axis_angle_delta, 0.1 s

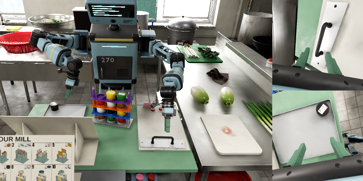R 432 -277 1001, -1 -28 -96, -100 2 1, 69. L 721 313 941, 52 -2 -85, -85 4 -52, 44. Base. Camera 1737 84 1733, -88 4 -47, 4 100 3

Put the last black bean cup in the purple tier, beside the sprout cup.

right position: -1.7 -4.4 -2.3; rotation: -0.10 0.00 -1.00 5.0
left position: 0.0 0.0 0.0
base: 0.0 0.0 0.0
